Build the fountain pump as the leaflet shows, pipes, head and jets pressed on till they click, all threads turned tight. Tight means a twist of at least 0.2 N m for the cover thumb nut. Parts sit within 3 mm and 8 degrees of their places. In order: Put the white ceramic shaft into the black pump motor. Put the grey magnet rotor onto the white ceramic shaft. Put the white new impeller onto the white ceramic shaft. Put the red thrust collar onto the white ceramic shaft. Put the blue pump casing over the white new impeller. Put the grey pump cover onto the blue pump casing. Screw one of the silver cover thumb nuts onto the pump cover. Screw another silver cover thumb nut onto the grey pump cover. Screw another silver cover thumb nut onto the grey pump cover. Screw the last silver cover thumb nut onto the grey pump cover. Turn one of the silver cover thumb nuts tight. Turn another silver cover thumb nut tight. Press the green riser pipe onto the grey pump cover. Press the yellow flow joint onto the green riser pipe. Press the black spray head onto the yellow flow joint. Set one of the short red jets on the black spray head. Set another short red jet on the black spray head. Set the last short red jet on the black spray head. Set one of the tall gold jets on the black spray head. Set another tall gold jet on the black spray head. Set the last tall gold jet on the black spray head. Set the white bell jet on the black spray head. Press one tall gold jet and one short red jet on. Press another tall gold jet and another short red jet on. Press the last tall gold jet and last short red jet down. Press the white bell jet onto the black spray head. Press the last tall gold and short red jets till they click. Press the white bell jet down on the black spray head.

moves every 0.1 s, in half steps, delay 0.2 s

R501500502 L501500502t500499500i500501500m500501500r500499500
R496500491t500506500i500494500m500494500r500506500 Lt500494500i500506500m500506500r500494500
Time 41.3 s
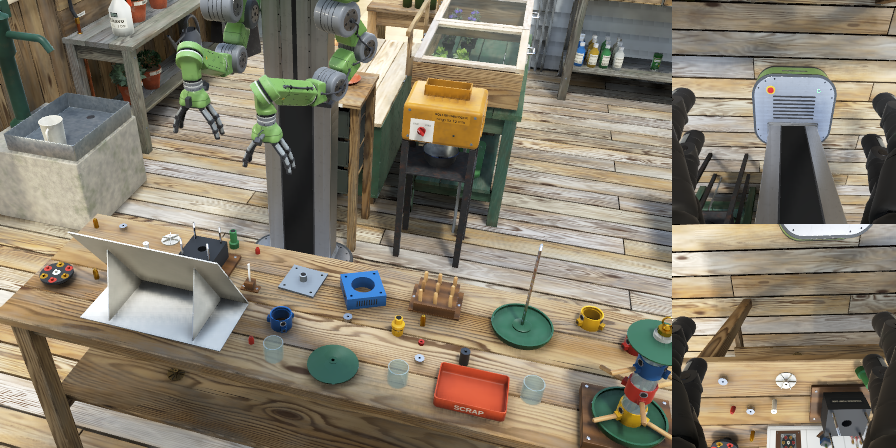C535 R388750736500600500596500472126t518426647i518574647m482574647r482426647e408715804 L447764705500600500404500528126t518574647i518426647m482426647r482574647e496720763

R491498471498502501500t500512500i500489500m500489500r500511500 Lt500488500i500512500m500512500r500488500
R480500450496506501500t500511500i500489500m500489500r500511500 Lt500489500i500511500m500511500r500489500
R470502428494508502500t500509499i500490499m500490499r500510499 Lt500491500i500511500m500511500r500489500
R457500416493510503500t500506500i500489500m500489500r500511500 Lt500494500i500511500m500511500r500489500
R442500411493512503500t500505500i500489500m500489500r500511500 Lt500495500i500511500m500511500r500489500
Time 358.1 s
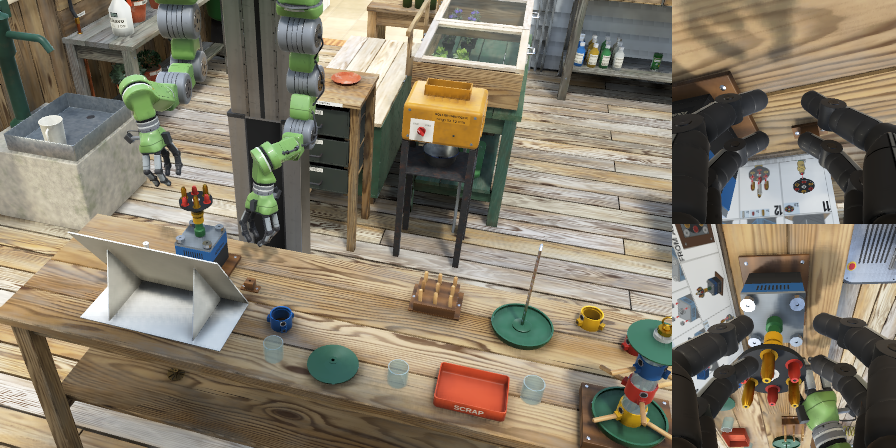C535 R377750650519598495528500596043t518470647i518530647m482530646r482471647e374713726 L444790642488597481585500448024t518520647i518480646m482480646r482520647e472747726

R461606511
R461608511
R459608510498502501500
R459606510
R465594509
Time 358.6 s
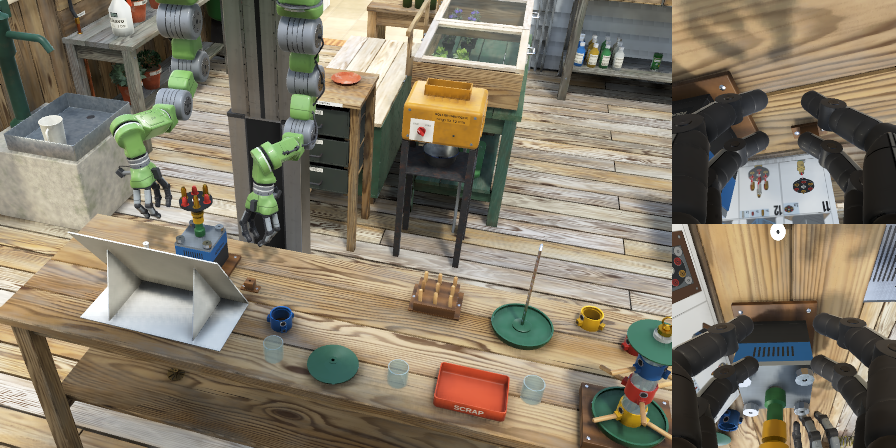C535 R366780652519598495528500596043t518470647i518530647m482530646r482471647e372727730 L444790642488597481585500448024t518520647i518480646m482480646r482520647e472747726

R471580507
R479558506
R487536505
R493516503
hold
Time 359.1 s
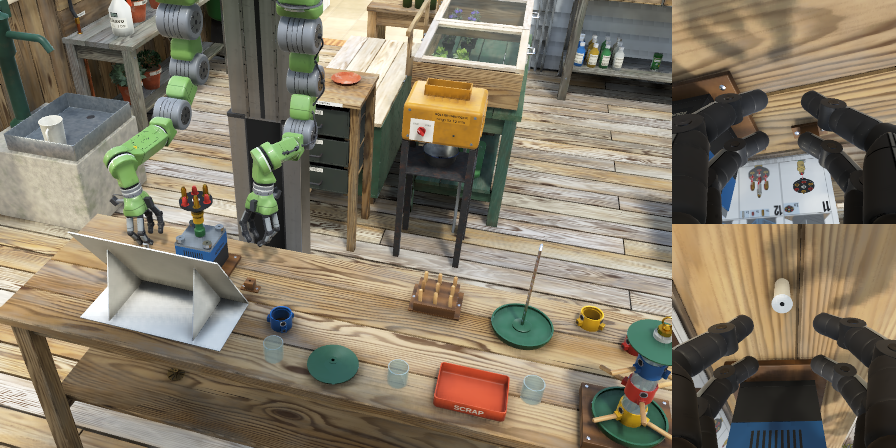C535 R359800654519598494528500596043t518470647i518530647m482530646r482471647e370733731 L444790642488597481585500448024t518520647i518480646m482480646r482520647e472747726

R501498502
hold
hold
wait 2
R503498501
hold
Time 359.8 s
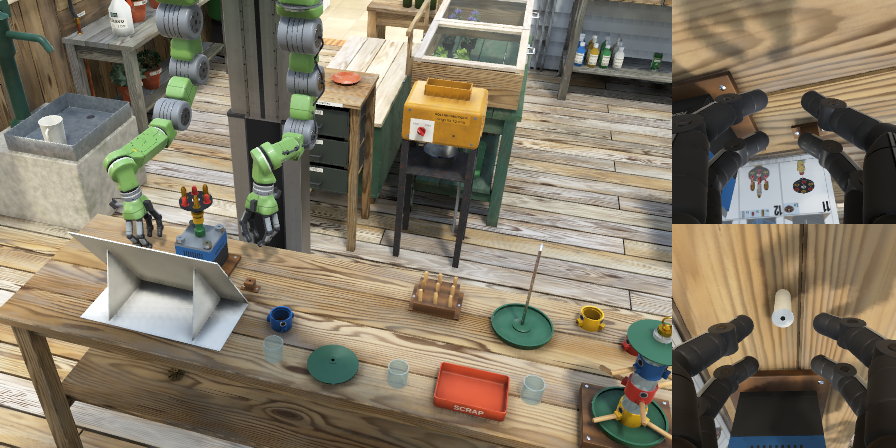C535 R358800654519598494528500596043t518470647i518530647m482530646r482471647e370733731 L444790642488597481585500448024t518520647i518480646m482480646r482520647e472747726

hold
hold
R500516500t500506500i500493499m500495500r500506500
R502530499t500512500i500488499m500489500r500512500
R503526501t500512500i500487500m500488500r500512500
R501516502500500500500t500513500i500488500m500488500r500513500
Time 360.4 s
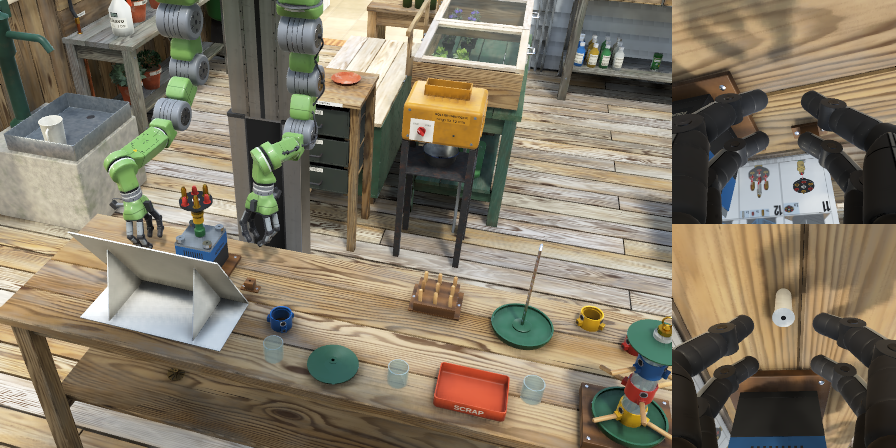C535 R359803654519598494528500596037t518474647i518526647m482527646r482473647e370734730 L444790642488597481585500448024t518520647i518480646m482480646r482520647e472747726

Rt500506500i500495500m500490500r500506500
Rt500505500i500494500m500495500r500506500
Rt500503499i500497499m500499499r500503499
R501500502t500506498i500491497m500496498r500507497
Rt500509496i500487494m500491496r500511495
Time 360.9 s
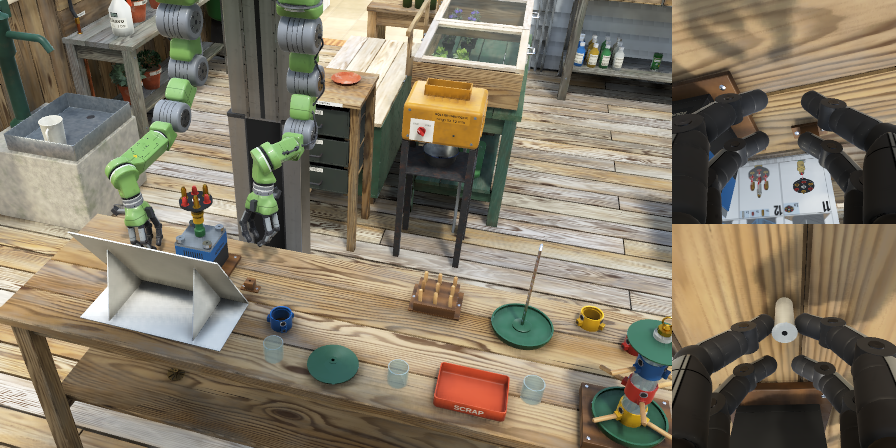C535 R359806654519598494528500596013t518486647i518516647m482513647r482487647e370734730 L444790642488597481585500448024t518520647i518480646m482480646r482520647e472747726

R501496502t500510495i500485493m500490495r500511495
R500478500t500511496i500485494m500492497r500508497
R500454500t500511496
R501428497
R502404493e498466490 Le499502498
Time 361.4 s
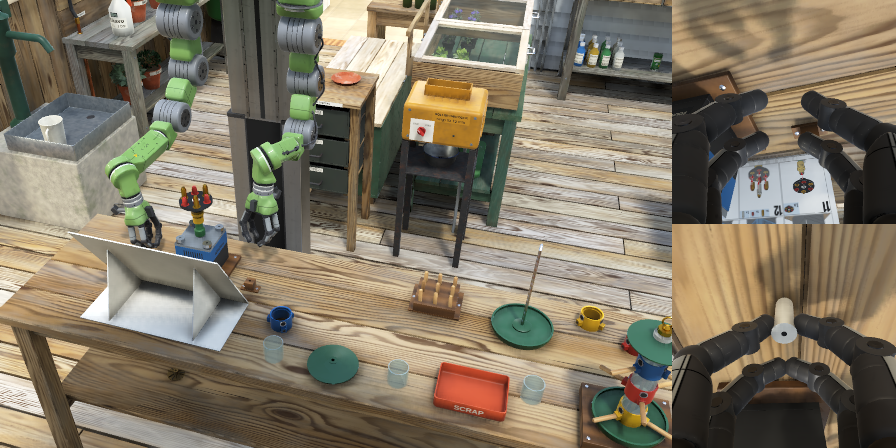C535 R359801653519598494528500596011t518487647i518514646m482507644r482495644e370733730 L444790642488597481585500448024t518520647i518480646m482480646r482520647e472747726

R503388490e496456484 Le499504498
R503378490
R502376489
R504374488
R504374488
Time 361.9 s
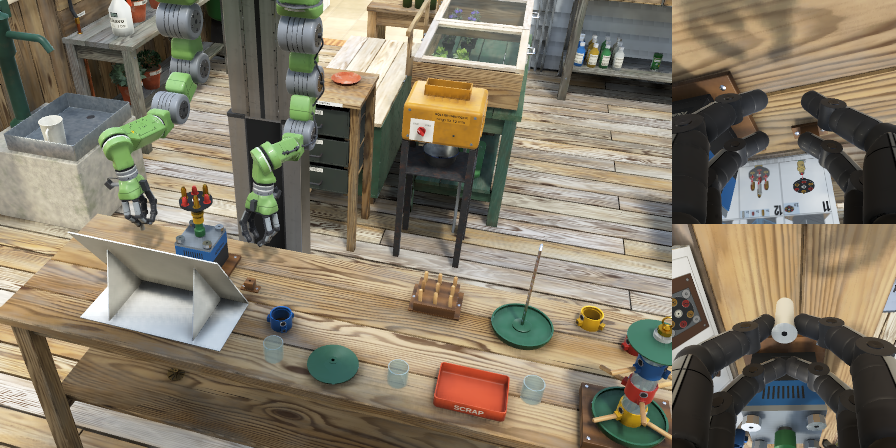C535 R359771651519598494529501596011t518487647i518514646m482507644r482495644e369723727 L444790642488597481585500448024t518520647i518480646m482480646r482520647e472747726

R504374488
R505376485
R508382476
R516418442e495426438 Le499502498
R531456409e499440415
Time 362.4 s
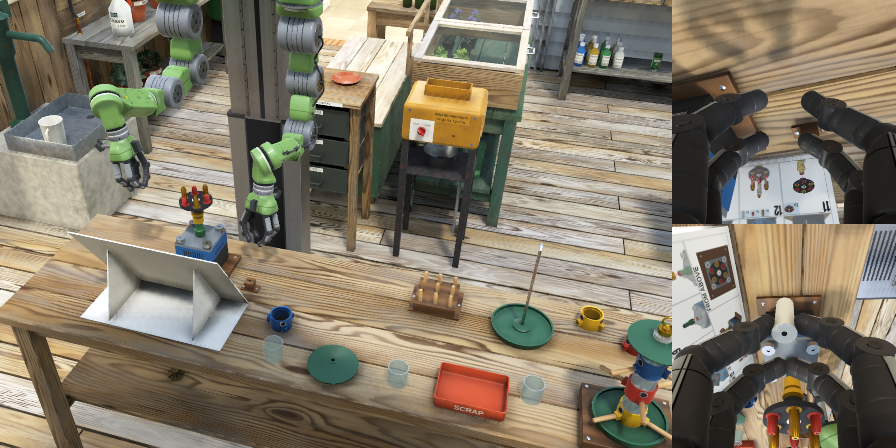C535 R360738646519598494528500596011t518487647i518514646m482507644r482495644e368703719 L444790642488597481585500448024t518520647i518480646m482480646r482520647e472747726

R553480398e510458410
R573490407e522474425
R596496443
R615494486
R618498527
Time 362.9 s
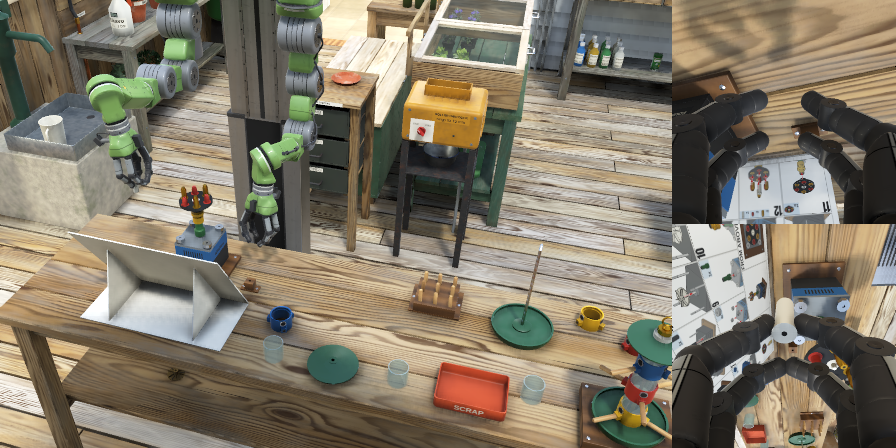C535 R373732624519598496528499596011t518487647i518514646m482507644r482495644e372692700 L444791642488598481585500448024t518520647i518480646m482480646r482520647e472748726

R607504555
R586520561
R566534554
R542536537
R524526523
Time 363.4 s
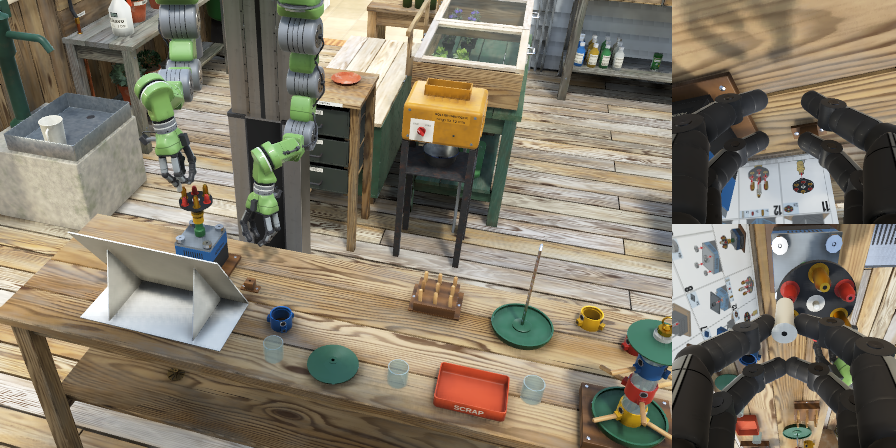C535 R401734633518598494528501596011t518487647i518514646m482507644r482495644e384701709 L444790643488597481585500448024t518520647i518480646m482480646r482520647e472748726

R511514513
hold
hold
hold
hold
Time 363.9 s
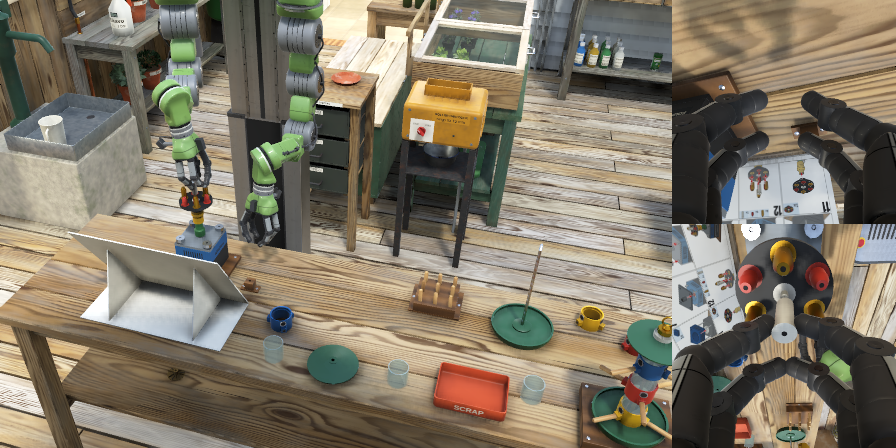C535 R406739637519598494528500596011t518487647i518514646m482507644r482495644e385705712 L444790642488597481585500448024t518520647i518480646m482480646r482520647e472748726

hold
hold
R497498503
hold
hold
hold
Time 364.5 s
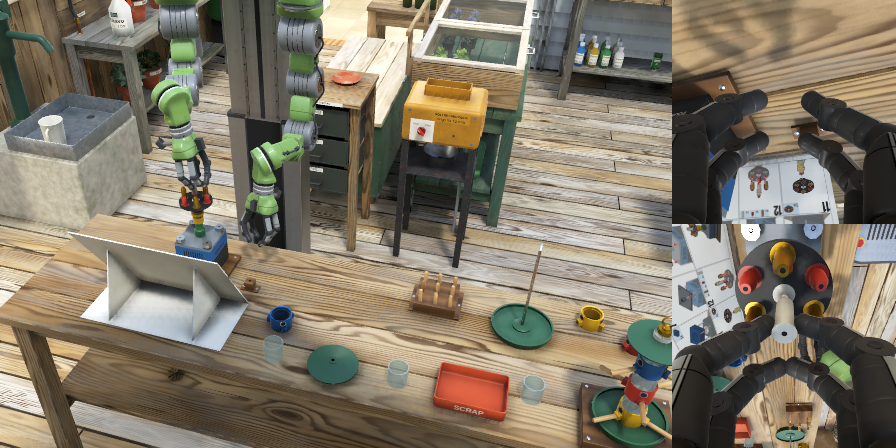C535 R406739637519598494528500596011t518487647i518514646m482507644r482495644e385704712 L444790642488597481585500448024t518520647i518480646m482480646r482520647e472748726

R501504502497498499500
R503510501496498500500
R501512502
R501510504498500501500
R501510504
R499512503
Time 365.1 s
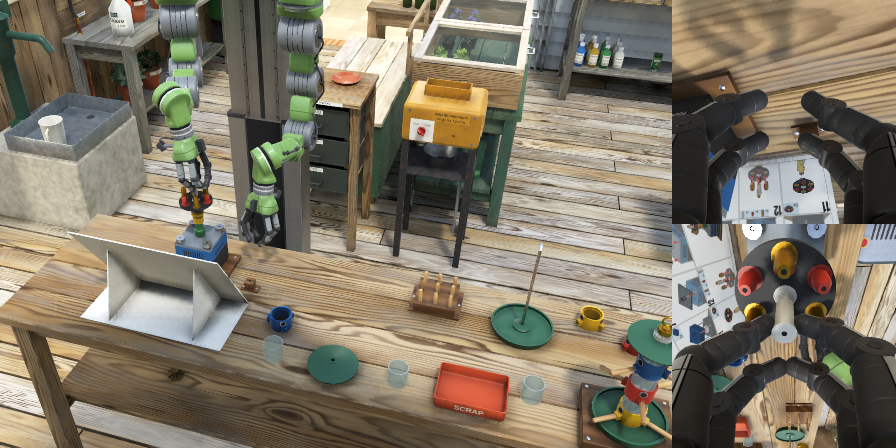C535 R406742637519598493527502596011t518487647i518514646m482507644r482495644e385707713 L444790642488597481585500448024t518520647i518480646m482480646r482520647e472748726

R499510503
R499508503
R499506503
R499504503
hold
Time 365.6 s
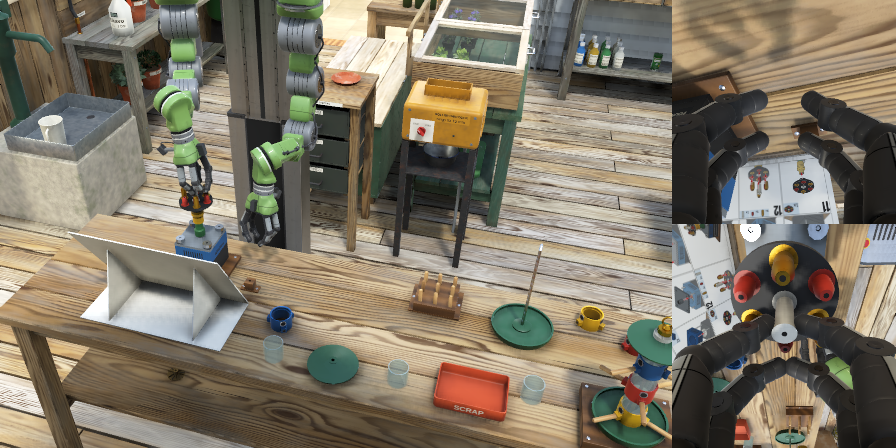C535 R406744637519598492528502596011t518487647i518514646m482507644r482495644e385709714 L444790642488597481585500448024t518520647i518480646m482480646r482520647e472748726

R501504502
hold
hold
R499502503t500508497i500489497m500495498r500504498
R499500503t500503499i500496499m500498499r500501499
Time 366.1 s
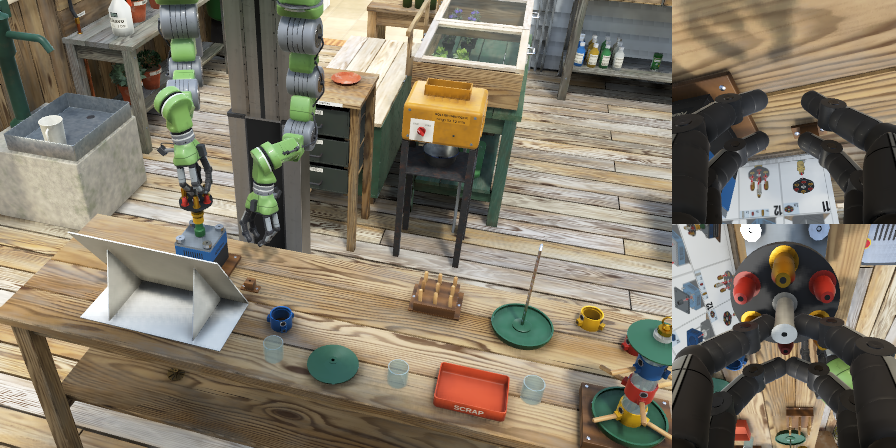C535 R406744637519598492528502596011t518487647i518514646m482507644r482495644e385709714 L444790642488597481585500448024t518520647i518480646m482480646r482520647e472748726

Rt500499500i500501500m500501500r500499500
Rt500499500r500499500
Rt500498500i500501500m500502500r500498500
Rt500498500i500502500m500503500r500498500
R501496502t500494500i500506500m500507501r500492501
R501492502m500508502r500490502
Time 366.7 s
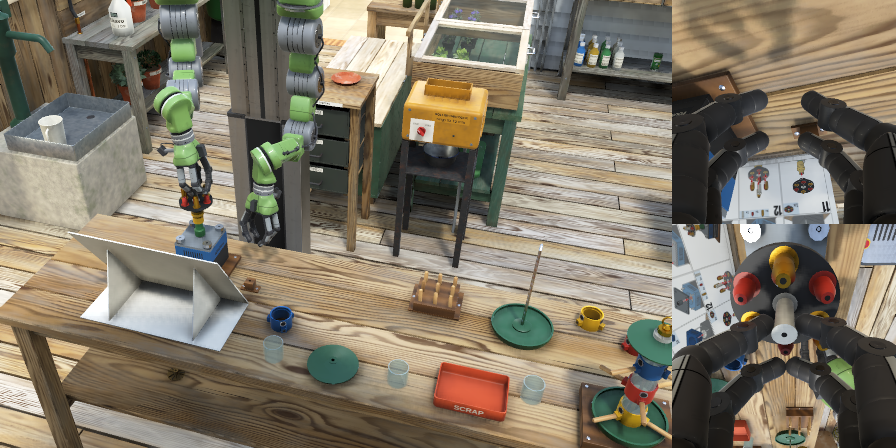C535 R406745637519598493528502596015t518485647i518517647m482509644r482493644e385709714 L444790642488597481585500448024t518520647i518480646m482480646r482520647e472748726

R499478503i500502500m500507502r500491502
R499464503t500499499m500505501r500494501
R499460503r500496501
R500466504
R499482503
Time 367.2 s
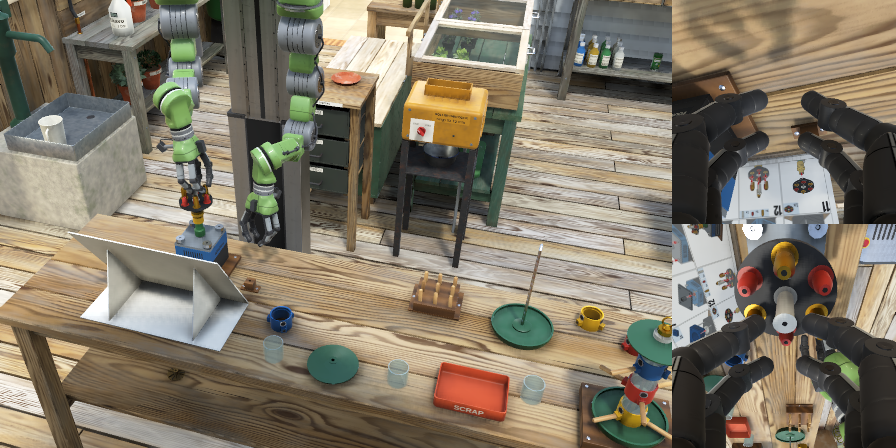C535 R406738637519598492527502596025t518480646i518521647m482519646r482482646e385705713 L444790642488597481585500448024t518520647i518480646m482480646r482520647e472748726

R501494502m500501500
hold
hold
R498492501504510500500t500497500i500503500m500504500r500496500
R497486499510522503500t500491500i500509500m500509500r500490500
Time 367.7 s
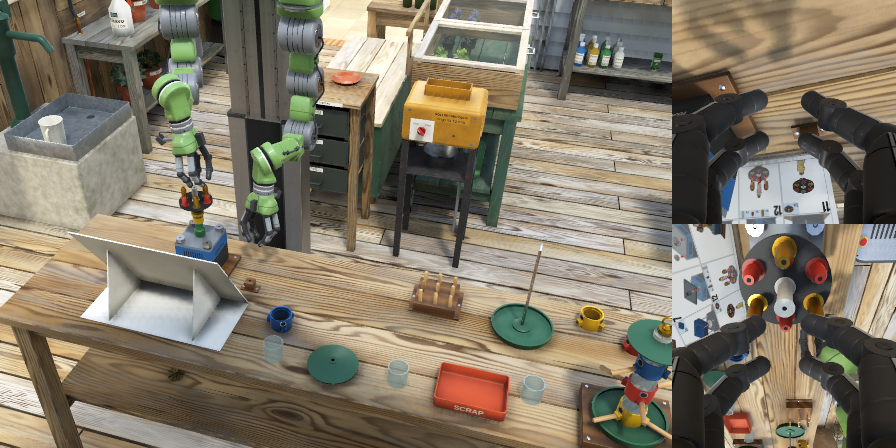C535 R406736637519598492528502596025t518480646i518520647m482520646r482481647e385704713 L444790642488597481585500448024t518520647i518480646m482480646r482520647e472748726

R497488497515536505500t500488500i500513500m500513500r500487500e505466481 Le499502498
R496496495520544507500i500510500e503478490 Le500494500
R495510493524546506500
R495522493526542505500
R496524495521532505500
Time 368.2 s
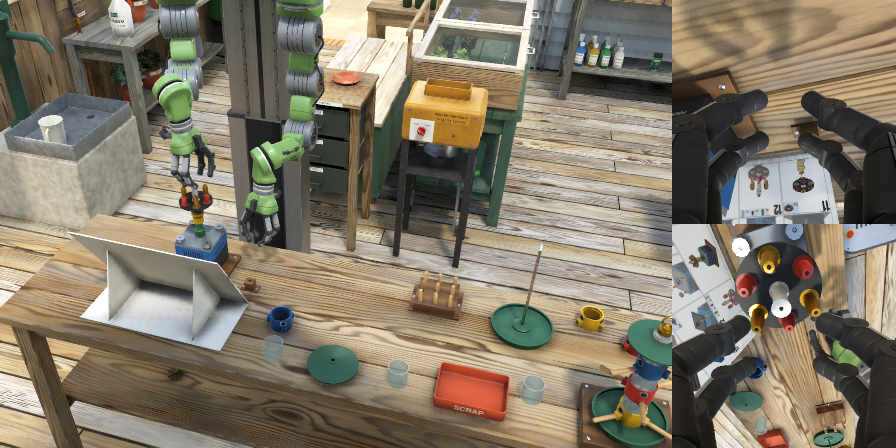C535 R405735635514599503558490581049t518467646i518533647m482533646r482467647e386697706 L444790642488597481585500448024t518520647i518480646m482480646r482520647e472747726

R497518497512520504500e502478482 Le499502498
R498508501505510502500
R500500504
hold
hold
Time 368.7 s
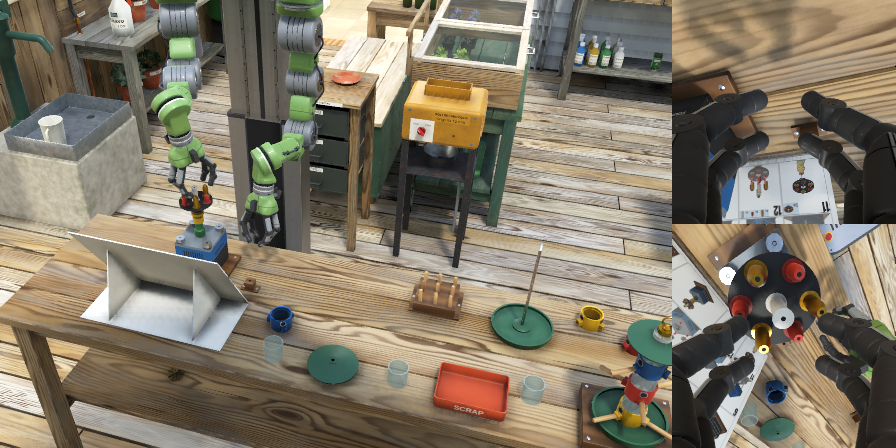C535 R405739634512599512571483568050t518467646i518533647m482534646r482467647e387694702 L444790642488597481585500448024t518520647i518480646m482480646r482520647e472747726

R498512501
R498524501
R497524503
R497516503501500497500
R498510505
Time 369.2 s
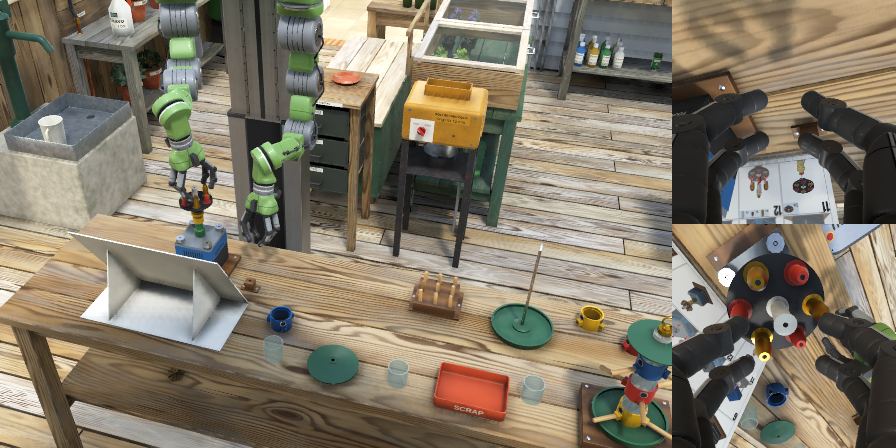C535 R405743634513599512571483568051t518467646i518534647m482534646r482467647e387696702 L444790642488597481585500448024t518520647i518480646m482480646r482520647e472747726

hold
Rt500499501i500499500
hold
Rt500498501i500499500
R500510504t500496501i500501500m500502500r500498500
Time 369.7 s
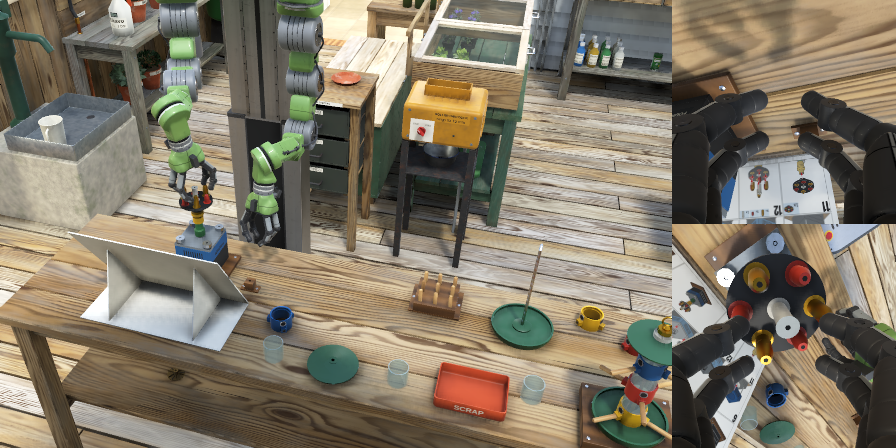C535 R404743634513598512571482568050t518468646i518534646m482534646r482467647e386696702 L444790642488597481585500448024t518520647i518480646m482480646r482520647e472747726

R498514505
R498518505t500495501
R496524506501500497500
R496530506503500497500t500495501i500500501
R496536506
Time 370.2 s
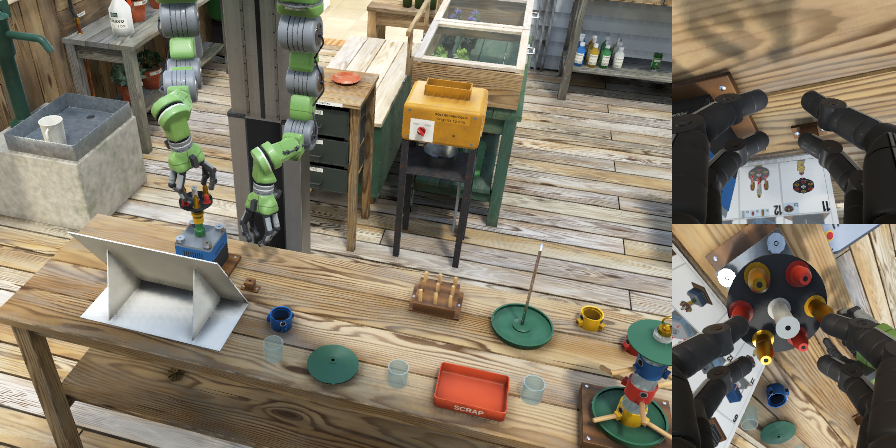C535 R404743634513598511571483568054t518466646i518536646m482535646r482465647e386697702 L444790642488597481585500448024t518520647i518480646m482480646r482520647e472747726

R497540508503498497500t501495501i500499502
R497540510
R497540510503500497500
Rt500493502
Rt500493503i500498503
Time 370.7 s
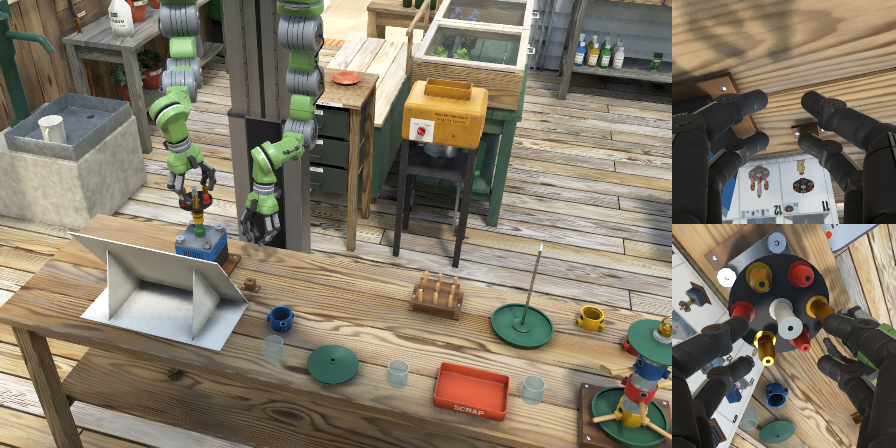C535 R404744634514598512571481568054t519467645i518537645m482535646r482465647e386697701 L444790643488597481585500448024t518520647i518480646m482480646r482520647e472747726

R499540509t500492503
R500546511500500500500i500497503
R502552512498498501500t500491502
R499554509505498496500
R494552507511500489500t500490503i500496503
R496546506508500493500
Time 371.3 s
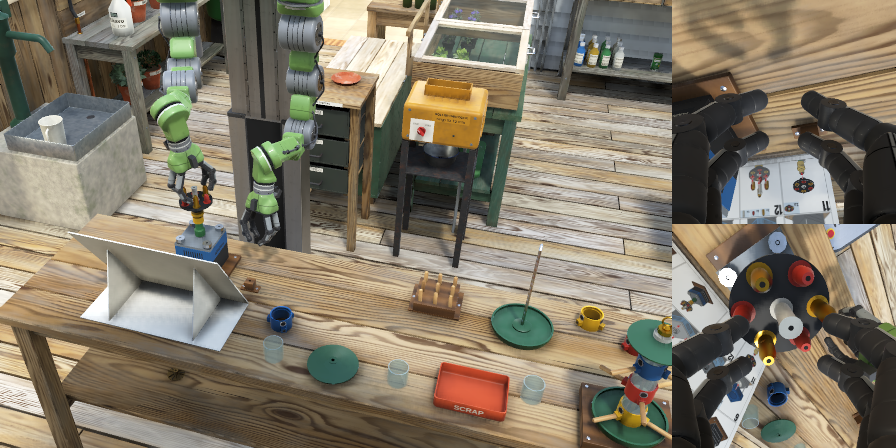C535 R404744634513599511571483569054t519467646i518536646m482535646r482465647e386697701 L444790643488597481585500448024t518520647i518480646m482480646r482520647e472747726

R501538508500500500500t500490503
R504526509497500503500
R504518509499500503500
R502510506498500501500
R499504503498500501500i500500501
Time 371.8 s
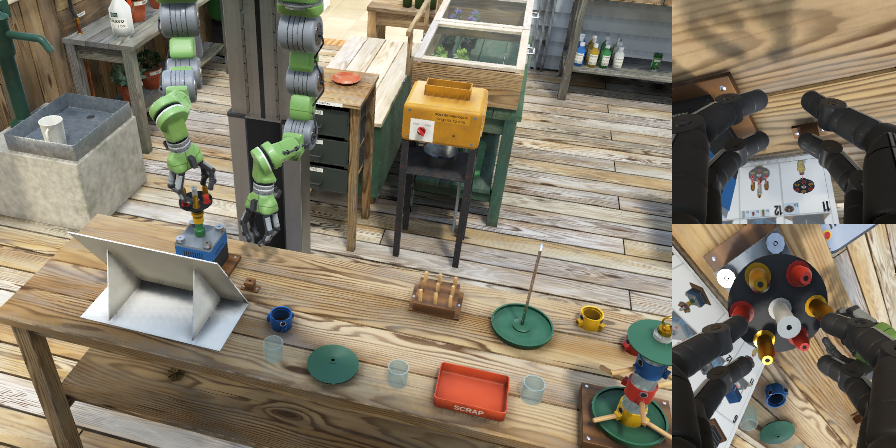C535 R404743634513598513571482568053t518464648i518534647m482535646r482465647e386696701 L444790642488597481585500448024t518520647i518480646m482480646r482520647e472747726

R499500503t501493500i500501500
R500492504t501499499i500500499
R500480504t500506498i500500499
R500474504t499508498i500501499
R500482504498500501500i500502499
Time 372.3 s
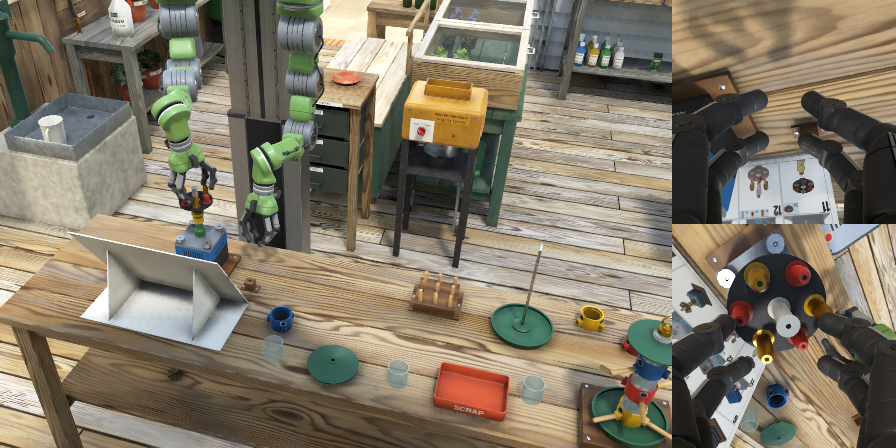C535 R404742634513598512571482568060t519457648i518533648m482535646r482465647e386695702 L444790642488597481585500448024t518520647i518480646m482480646r482520647e472747726

Rt500503500
hold
hold
hold
R499484503500510504500t500502500i500498500m500498500r500501500
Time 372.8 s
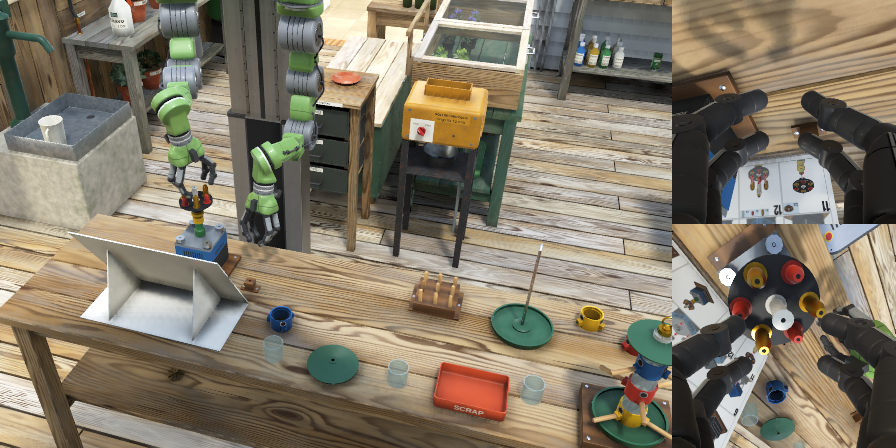C535 R404739635512599512571483568055t518465647i518535647m482535646r482465647e386694702 L444790642488597481585500448024t518520647i518480646m482480646r482520647e472747726

R499468503499522509500t500505499i500493499m500493499r500507499
R497468503501536514500t500501500i500498500m500498500r500501500
R496478501501548519500
R496488501498556522500
R494496502496562523500
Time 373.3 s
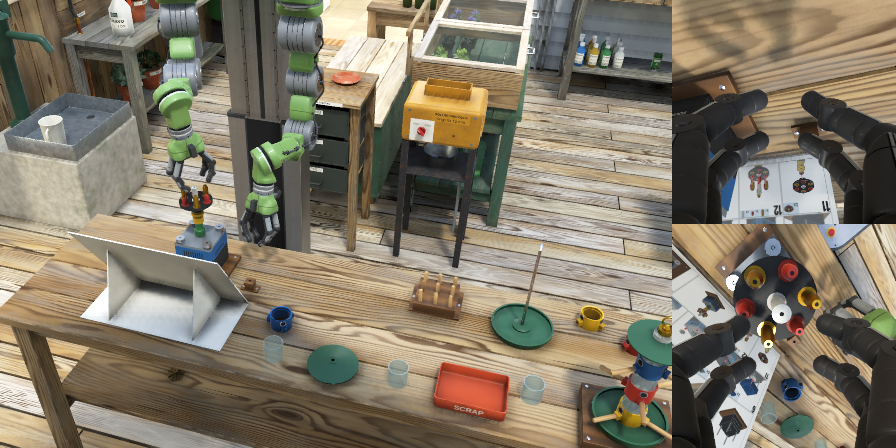C535 R404734634507599510585489552048t518467647i518532646m482532646r482468646e388691702 L444790642488597481585500448024t518520647i518480646m482480646r482520647e472747726

R494502500493564522500e513502501 Le499502498
R494506500493562522500
R494516502492556518500e511514502
R496524501491548516500e510518505
R497526503494534511500e506514504
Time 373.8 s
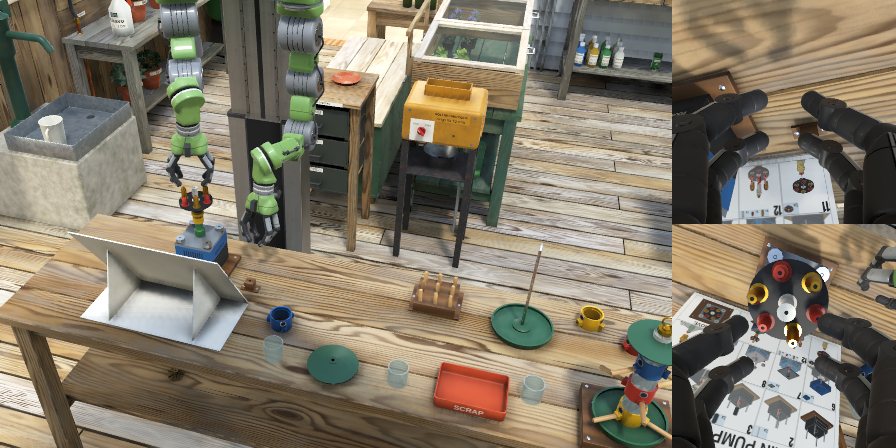C535 R402734634490599507599510497050t518466647i518533647m482533646r482467647e392692703 L444790642488597481585500448024t518520647i518480646m482480646r482520647e472747726

R497520503494522507500e503512503
R497512503497512503500
hold
hold
hold
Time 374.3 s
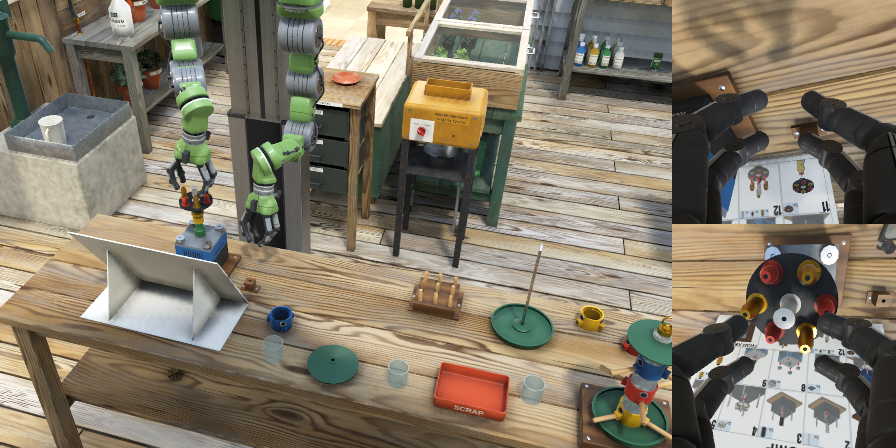C535 R401740634484599505595517472050t518466647i518533647m482533646r482467647e393695704 L444790642488597481585500448024t518520647i518480646m482480646r482520647e472748726

R500512504
R500524504498498501500
R500524504499498503500
R500516504
R500508504
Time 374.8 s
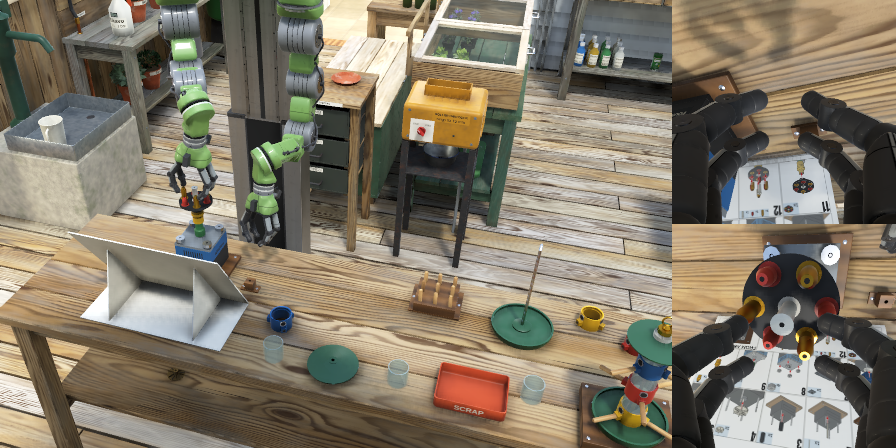C535 R401743634483598504595517473050t518466647i518532646m482533646r482467647e393698704 L444790642488597481585500448024t518520647i518480646m482480646r482520647e472748726

R500508504t500501500i500502501
R499508503
Ri500503501
hold
Rt500500499i500506501m500503500r500498500
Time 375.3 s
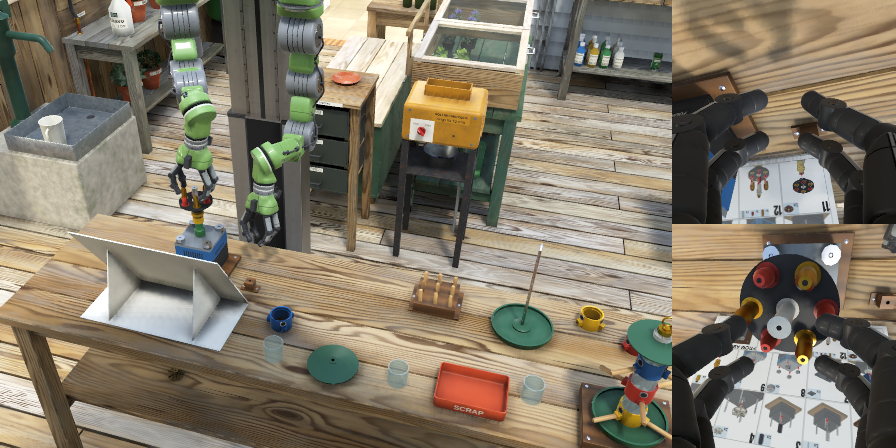C535 R402743634483598504595518473050t518465647i518531646m482533646r482467647e393698704 L444790642488597481585500448024t518520647i518480646m482480646r482520647e472748726

R498512505501500502500i500507501
R498516505
R500522504501502502500i500508501
R500528506501502504500t500501501i500509502
R498534507501500504500
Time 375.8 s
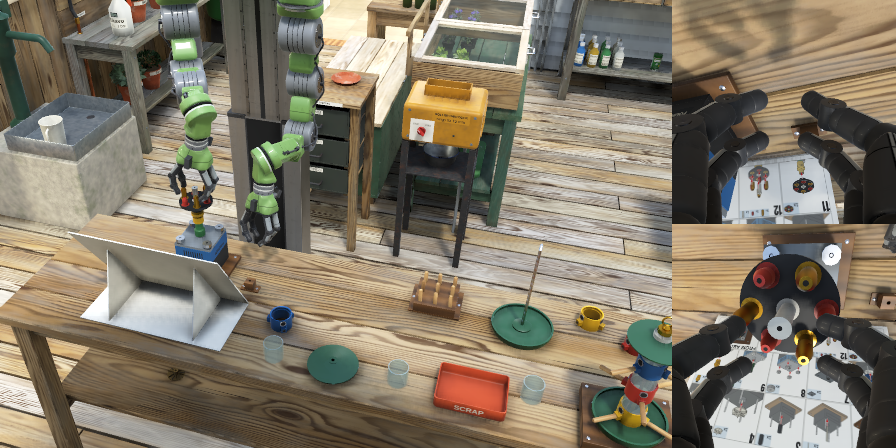C535 R402744634482598504595518473051t518464646i518531645m482535646r482465646e393698704 L444790642488597481585500448024t518520647i518480646m482480646r482520647e472748726

R498538507i500512503 Le500492500
R497538508501500502500t500504501i500514504
R497536508i500516504
Rt500506500i500518504
Ri500520505
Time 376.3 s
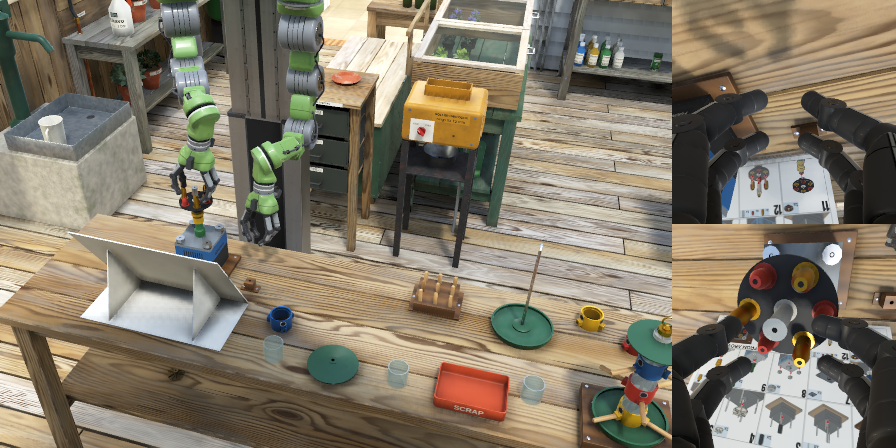C535 R402744634480598504594520473050t518462647i518528644m482535646r482465646e394698704 L444790643488597481585500448024t518520647i518480646m482480646r482520647e472747726

R495538508t501507500i500522505
R494544507501500497500i500523505
R494552507500500496500t501507500i500524504
R498554507501500504500i500525504
R502552506504500511500t500507501i500527504
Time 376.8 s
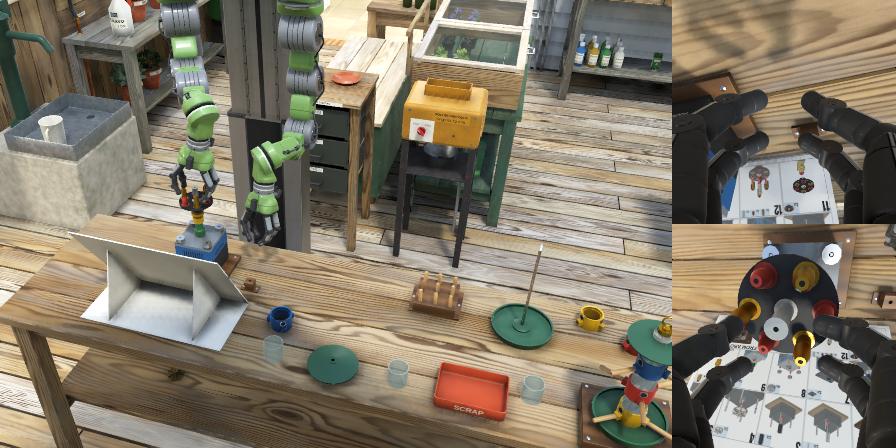C535 R402744634482598503594519473050t519463646i518529645m482535646r482465646e394699703 L444790643488597481585500448024t518520647i518480646m482480646r482520647e472747726

R498546505504500505500t500507501i500528504
R491536505502500493500
R490524506499500492500t500508500i500529503
R491516505500500494500i500529502
R494510502
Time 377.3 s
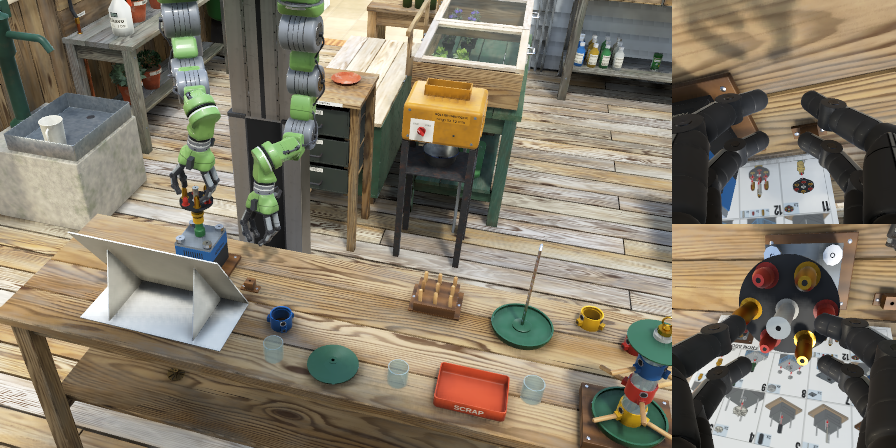C535 R402744634481598505594520473050t519467647i518533647m482535646r482465646e394698703 L444790643488597481585500448024t518520647i518480646m482480646r482520647e472747726

R499504503499502496500t500501500i500524499
R501500502t500499501i500517498
R501490502t500500501i500490499
R500480504t500499500i500480499
R498474507t500496499i500481499
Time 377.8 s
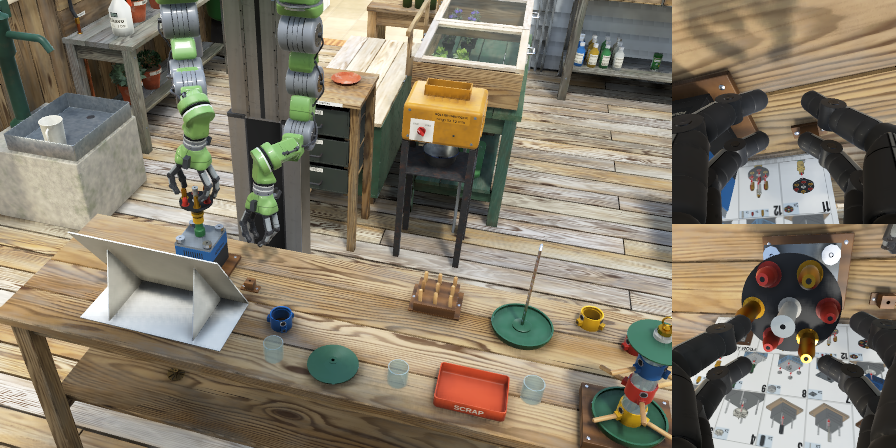C535 R401743633483599505595517473069t519469647i518555647m482535646r482465646e393697704 L444790642488597481585500448024t518520647i518480646m482480646r482520647e472747726

R498482505
Ri500495500
Rt500499500
hold
R499496503t500501500i500498500m500498500r500502500
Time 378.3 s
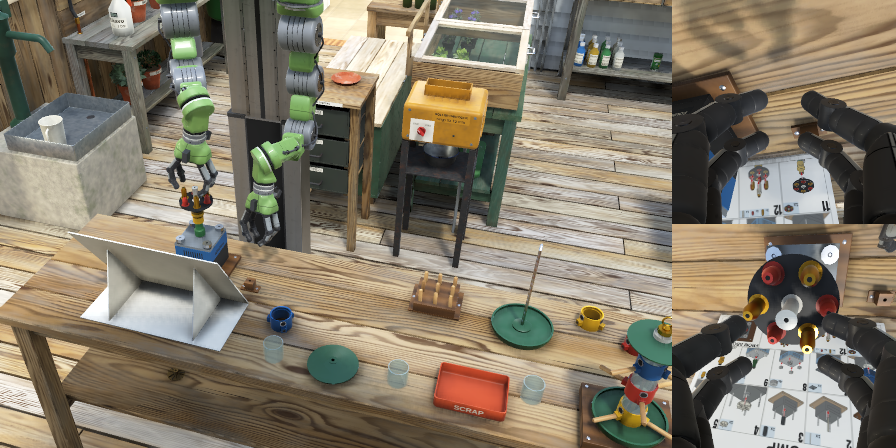C535 R401739634484599504595517473054t519465646i518536647m482535646r482465646e393695704 L444790642488597481585500448024t518520647i518480646m482480646r482520647e472747726

R498484505497510497500t500505499i500492499m500492499r500508499
R497472508492522497500t500501500i500499500m500498500r500501500
R493470509487536494500e489496515 Le499502498
R491478510483548489500e485498523 Le499504498
R489488511482556488500i500501500e481510529
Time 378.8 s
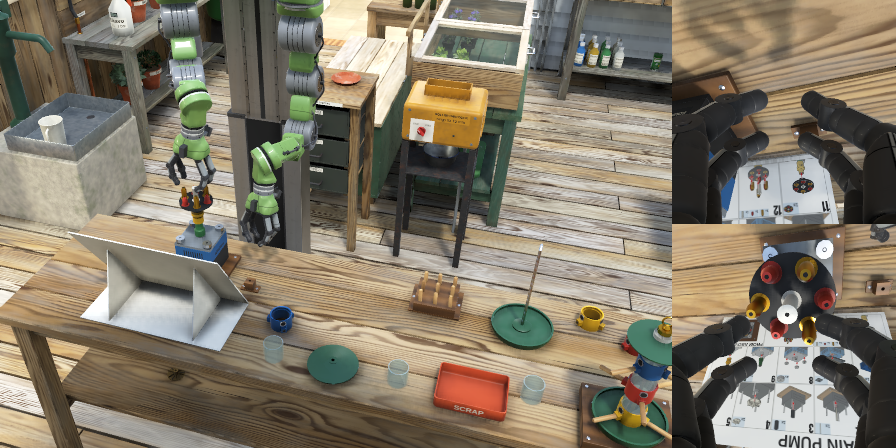C535 R401735634487599501589512457049t519467646i518532647m482532646r482468646e392694706 L444790642488597481585500448024t518520647i518480646m482480646r482520647e472747726

R488496513482560486500 Le499496498
R488502513483562483500
R490506513485562482500e482540524
R489518511489556483500e486536525
R493526509492548484500 Le499500498
